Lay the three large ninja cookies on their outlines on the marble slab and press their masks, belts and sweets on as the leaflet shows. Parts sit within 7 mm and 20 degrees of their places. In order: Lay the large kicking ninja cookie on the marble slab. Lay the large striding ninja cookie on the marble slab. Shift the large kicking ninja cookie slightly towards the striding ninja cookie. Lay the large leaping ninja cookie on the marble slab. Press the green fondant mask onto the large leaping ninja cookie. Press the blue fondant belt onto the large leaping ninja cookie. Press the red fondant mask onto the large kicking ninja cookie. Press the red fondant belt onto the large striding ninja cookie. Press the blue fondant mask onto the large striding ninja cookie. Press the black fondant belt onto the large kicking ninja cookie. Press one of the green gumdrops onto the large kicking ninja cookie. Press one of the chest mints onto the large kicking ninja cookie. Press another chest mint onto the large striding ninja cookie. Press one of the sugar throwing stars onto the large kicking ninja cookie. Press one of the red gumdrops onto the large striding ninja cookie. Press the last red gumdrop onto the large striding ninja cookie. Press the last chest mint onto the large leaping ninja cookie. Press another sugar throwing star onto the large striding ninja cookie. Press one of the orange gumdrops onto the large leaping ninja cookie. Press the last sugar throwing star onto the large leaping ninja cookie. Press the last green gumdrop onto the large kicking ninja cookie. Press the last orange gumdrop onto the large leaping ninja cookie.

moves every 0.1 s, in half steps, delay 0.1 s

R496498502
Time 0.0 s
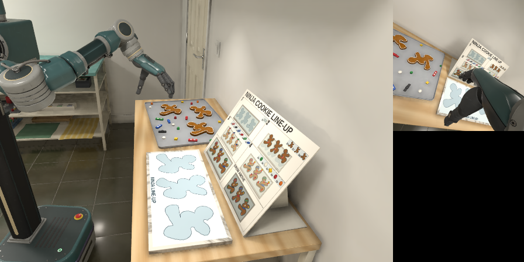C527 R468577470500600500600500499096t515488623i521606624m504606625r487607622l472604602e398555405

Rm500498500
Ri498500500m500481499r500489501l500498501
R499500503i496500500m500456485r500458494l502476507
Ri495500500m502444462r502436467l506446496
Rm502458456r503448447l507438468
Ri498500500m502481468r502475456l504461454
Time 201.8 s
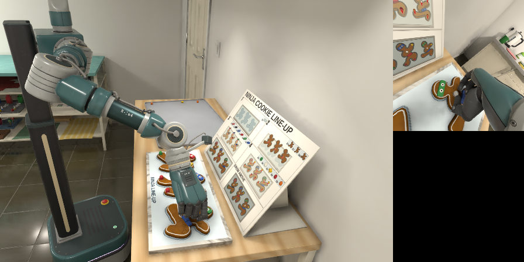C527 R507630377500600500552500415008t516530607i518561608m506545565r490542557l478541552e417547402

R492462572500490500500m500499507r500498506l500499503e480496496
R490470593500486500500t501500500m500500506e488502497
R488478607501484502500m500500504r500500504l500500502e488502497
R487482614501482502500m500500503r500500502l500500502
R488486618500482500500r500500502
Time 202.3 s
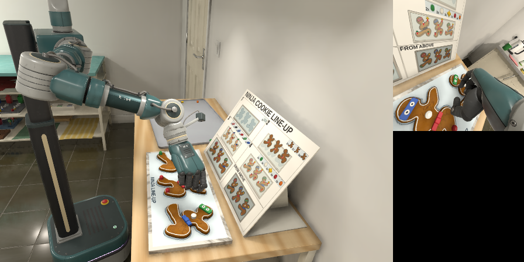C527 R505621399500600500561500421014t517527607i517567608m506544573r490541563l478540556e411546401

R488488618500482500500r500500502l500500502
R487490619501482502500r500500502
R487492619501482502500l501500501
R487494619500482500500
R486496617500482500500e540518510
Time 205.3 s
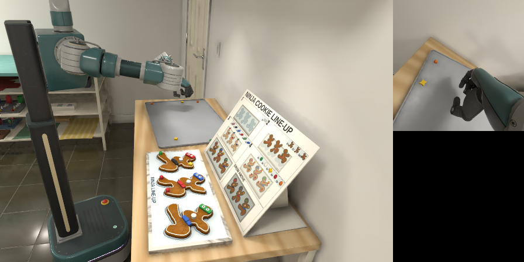C527 R488622581499600499600501504013t517527607i517567608m506543574r490540566l479539559e478570496

R488522589502486499500
R490528569502490499500
R493532547502494499500
R496532524502496499500
R498528510
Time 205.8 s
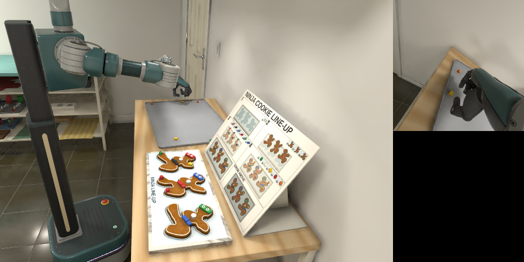C527 R486629600499600500599501514013t517527607i517567608m506543574r490540566l479539559e472573513

hold
R498506501
hold
hold
R500506500500502500500
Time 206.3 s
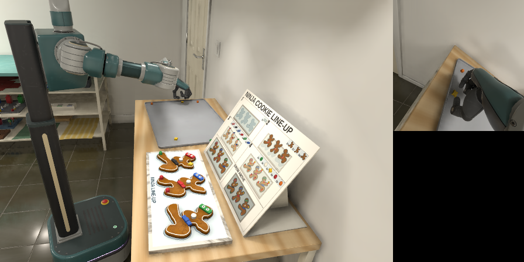C527 R486633601500600500599500514013t517527607i517567608m506543574r490540566l479539559e472575514

R504516498500504500500
R504522498e497506503
R504522498499502498500
R500516500499502498500
R498512501
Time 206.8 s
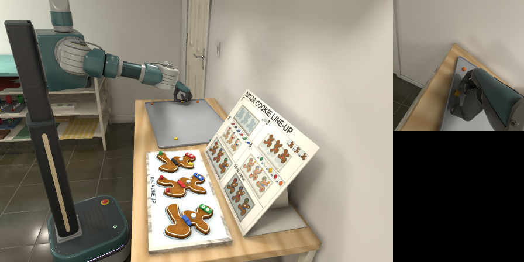C527 R487637600500600500599500512013t517527607i517567608m506543574r490540566l479539559e471577514

hold
hold
hold
Rt500505500i500495500
hold
hold
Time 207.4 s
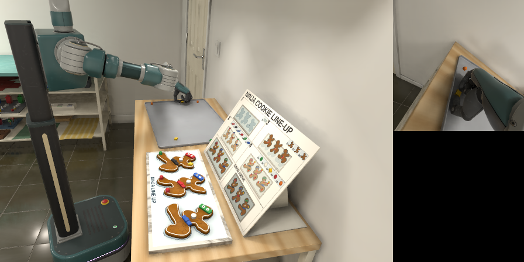C527 R487638600500600500599500512010t517529607i517565608m506543574r490540566l479539559e471577515

Ri500495500
Ri500495500
Rt500501500
Rt500503500i500495500
Rt500504500i500495500
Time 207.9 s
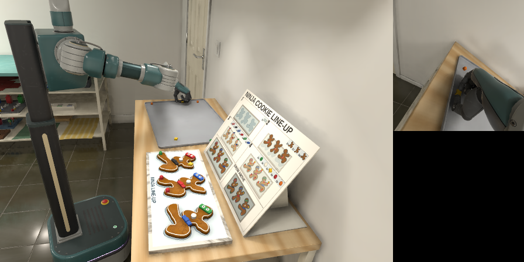C527 R487638600500600500599500512004t517532607i518559608m506543574r490540566l479539559e471577515

Rt500500499i500499500
Rt501501498i501498498m500500499r500500499
Rt501503497i501497497m500500497r500500497l500500497
hold
Rt500504499i500496499m500500497r500500497
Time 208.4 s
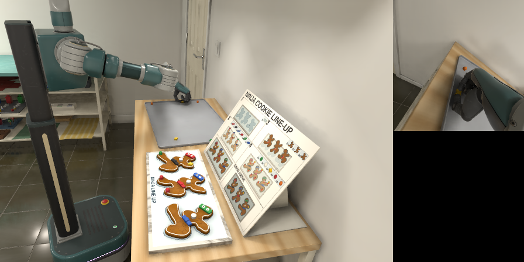C527 R487638600500600500599500512002t518534606i519558608m506544572r490540564l479539558e471577515

Rt500502499m500500497r500500497l501501498
Rt500501500i500497499m500500497l501501498
Rm500500497r500501498l500501498
hold
R497494499
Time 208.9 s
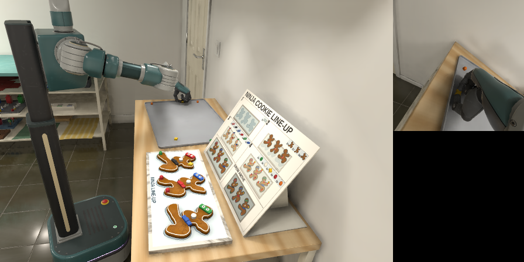C527 R487638600500600500599500512002t518533606i518558608m506544568r490541561l479540554e471577515

R497480497
R500468487500498500500
R503462468500496500500
R507464444500494500500
R509468423500490500500e528478419
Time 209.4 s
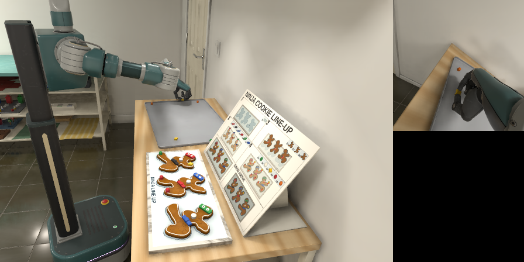C527 R488632596500600500599500514002t518533607i518558608m506544567r490541561l478541554e473575511

R510474407500488500500e526478400
R512478397500486500500e521478384
R514484392500484500500e512484378
R515486389498484501500t500502499i501497498e503482373
R514488388498486501500r500500499e492482374
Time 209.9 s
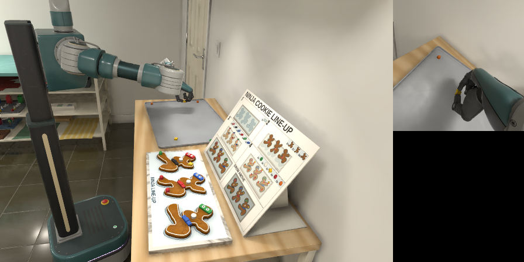C527 R492626570501600500597499526002t518533607i518558608m506544567r490541561l478541554e478570484

R512490389500486500500e481482374
R513492390501486502500e472478372
R513492390501484502500
R515490389500484500500
R514492388498486501500
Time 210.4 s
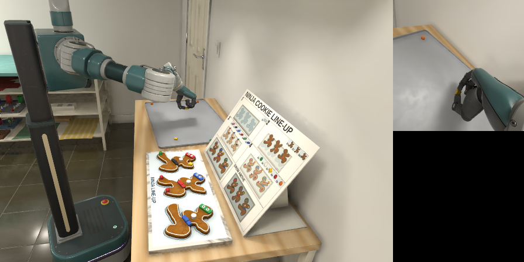C527 R495624541500600501592500539002t518533606i519557608m506544567r490541560l478541554e473565451

R515494389498486501500
R513496390500484500500
R513496390500484500500
R514494388500486500500
R515494389500486500500r500501499
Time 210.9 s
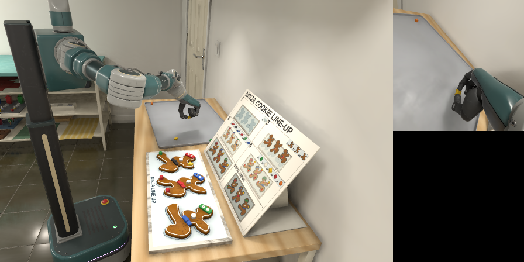C527 R499623512500600500586500551002t518533606i519557608m506544567r490541560l478541554e455559424

R515496389500486500500m500501499
R515498389500484500500i500496498
R515498389500484500500t500503498l500500499
R515498389500486500500t500504498i501495498m500500499r500500499e432486463
R513500390500486500500e438492471
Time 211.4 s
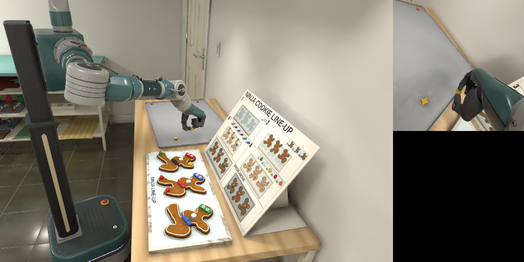C527 R504622482500600500579500562002t518534606i518557608m506545566r490542559l478541554e434552409

R513500390500484500500t500503499i501496498m500500499
R512500389500484500500
R515500389500484500500t500504498i500495497r499501499l501501499
R515502389500484500500m500500499
R516504391500484500500
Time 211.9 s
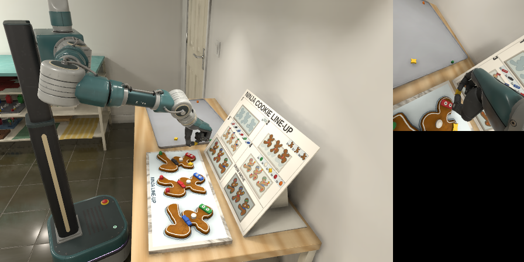C527 R508623453500600500570500571002t517534607i518557608m506544565r490542558l478541553e421551403

R514506392500484500500e497520497
R514506392499484498500e506524499
R513506395499484498500
R512510402500486500500t500503499i501496498
R512512413500488500500m500500501
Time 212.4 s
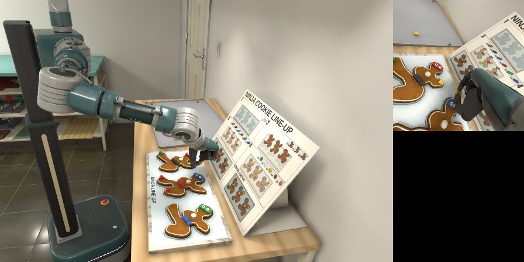C527 R511625424500600500560500580002t517534607i518557608m507544564r490543558l479542552e420555403

R512516426497488499500t500502499i501497498m500500502r500499501l500499501
R509520439497490499500r500499502l500499502
R505524454498494501500m500500502
R501528469500496500500
R500526485
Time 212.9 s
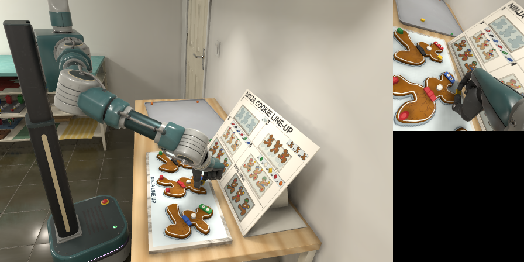C527 R514630407500600500553500585002t517533607i519557608m506544567r490542559l478540554e428557406

R497520495
R498512501
hold
R496502502
hold
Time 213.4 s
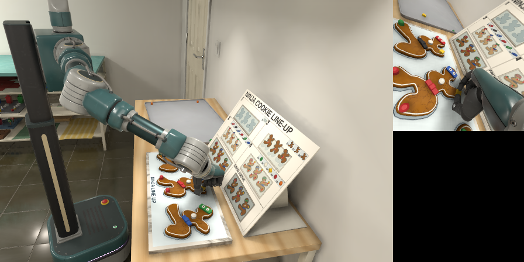C527 R514634406500600500553499585002t517534606i519558607m506544567r490542560l478541554e432557408

Rr500500501
Rt500501500i500498500
R497500503t500500501i500499500r500500499
R497498503t500499500i500501500r500500499
Rt500498500i500502500
R495490504t500497501i500503500
R495476504t500496501i500504500
R492464515t500494501i499508500m500499503r500500502l500500502
R485458529t500496500m500499505r500500503
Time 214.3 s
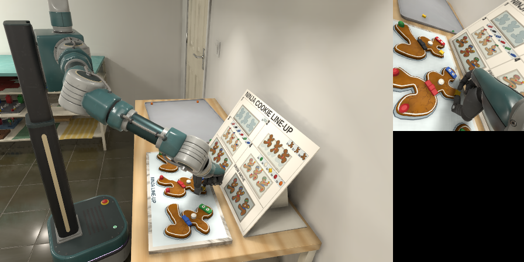C527 R514632406500600500552500585007t517530607i519561608m506544567r490542559l478540554e431557407

R479458549500502500500t500498499i499504500m500499505r500501503l500500503
R471464571500504500500i499501500m500500504r500500502
R466472588500504500500r500500502
R465478600500504500500l501500501
R466482606500504500500m500500501r500500502
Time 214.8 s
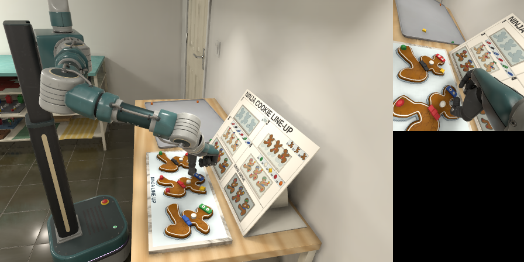C527 R509623420500600500554500584013t517527606i517567608m506543573r490542563l478540557e419555403

R466486608501506502500e480494494
R467488610501506502500r500499501l500499501
R470490611500506500500r500499501
R472492610500506500500
R474492611r500499501l501500501
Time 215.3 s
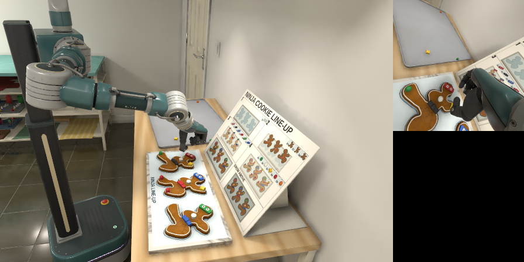C527 R501620448500600499558500581013t517527606i517567608m506543574r490541565l478540559e414552401

R477494612500504500500l501500501
R480496613500506500500
R482496614502506499500
R484496613502506499500
R486496612500506500500
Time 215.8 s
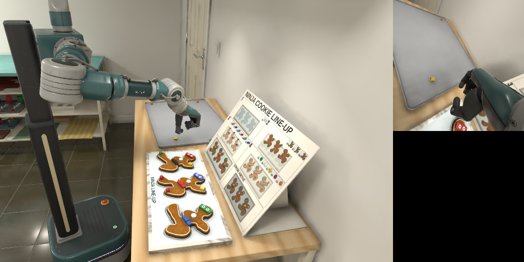C527 R496618477500600500562500579013t517527606i517567608m506543574r490540566l479539560e423549404

R487498614500506500500
R489498615500506500500
R493498613500506500500
R495500613500506500500
R497500612500506500500e586522571
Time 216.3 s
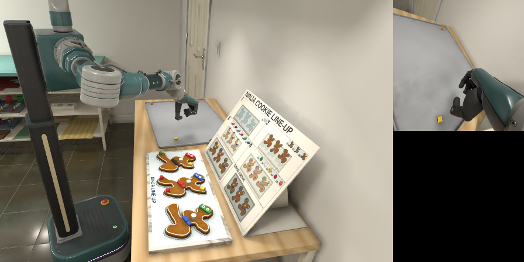C527 R494618506500600500565500576013t517527606i517567608m506543574r490540566l479539560e443555414

R499500613500506500500e582522581
R502498614502506499500e576522588
R501504612502506499500e569520592
R506502612499506498500e564520600
R508502613499506498500e557518604
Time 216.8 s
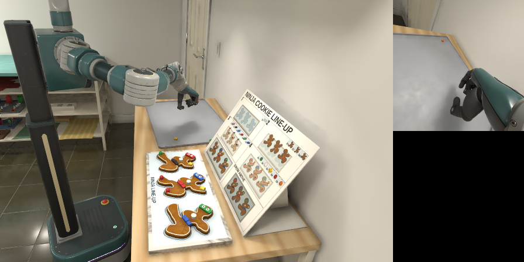C527 R495618535499600500569500572013t517527606i517567608m506543574r490540566l479539560e465561436

R510504612
R514504610502504499500
R514506610502506499500
R516506611499506498500
R518508611499506498500
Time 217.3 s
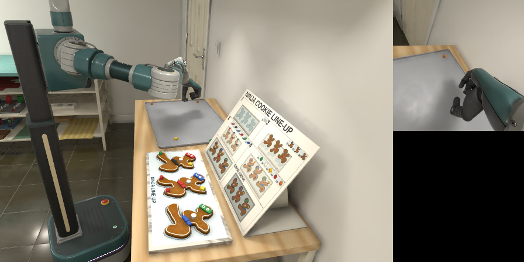C527 R499620564499600500573500569013t517527606i517567608m506543574r490540566l479539560e477566464

R522510609e507506611
R522514604502504499500
R523518597502506499500
R522522585
R519526569501504497500
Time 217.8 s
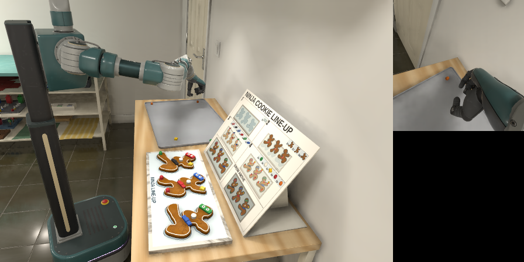C527 R505623592499600500576501565013t517527606i517567608m506543574r490540566l479539560e478569493

R515532551
R508534532
R502530514
R499520503
hold
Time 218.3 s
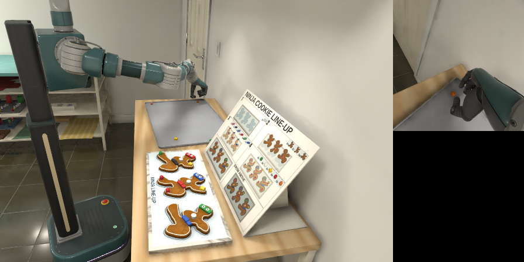C527 R509631604500600500577500564013t517527606i517567608m506543574r490540566l479539560e475573506

hold
hold
R501508502
R503518503
R503522503
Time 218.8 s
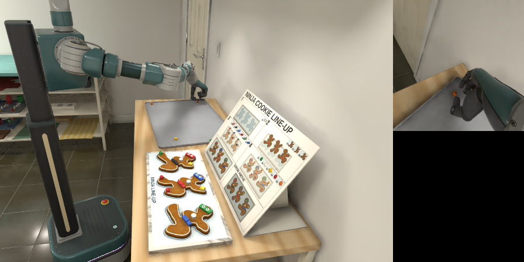C527 R509633604500600500577500564013t517527606i517567608m506543574r490540566l479539560e475574506

R501520502
R500516500
R498512501
Re499498507
hold
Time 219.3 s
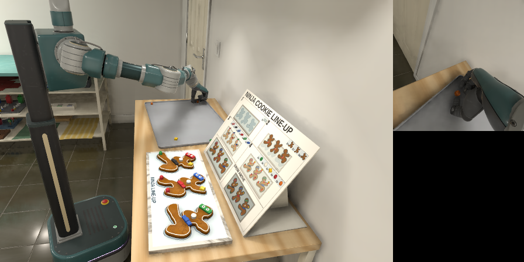C527 R510638604500600500577500564013t517527606i517567608m506543574r490540566l479539560e474576508

R498498501
hold
Rt500503500i500497500
Rt500505500i500495500
hold
Rt500503500i500495500
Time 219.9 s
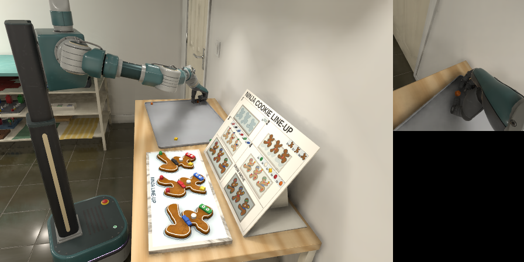C527 R510638605500600500577500564010t517529606i518565608m506543574r490540566l479539560e474576508

Rt500502500i500495500
Ri500495500
Rt500502500i501495500
Rt500503500i501495500
Rt500500499i500499499
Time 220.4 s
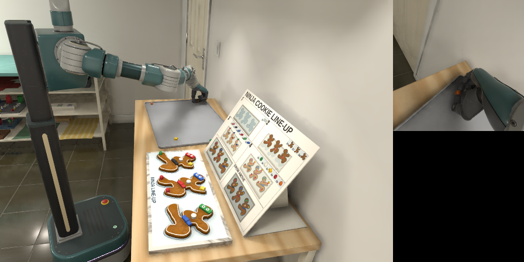C527 R510638605500600500577500564003t517532607i518558608m507543574r490540566l479539560e474576508

Rt500502498i500498498m500500498r500500498l500500499
Rt501503497i501497497m500500497r500500497l500500497
Rt501504498i501496498m500500497
Rm500500497r500500497l501500497
Rm500500497r500500497l501501498
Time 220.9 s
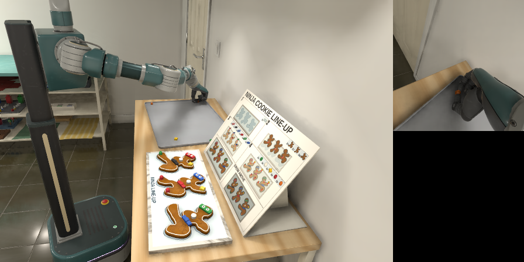C527 R510638605500600500577500564001t518534606i519557608m507543572r490540564l479539557e474576508

Rm500500497l501501498
R496496500t500502499m500500497r500500497l500500498
R497486497
R497474493500502500500m500500497r500501498l500500498
R496464478500506500500
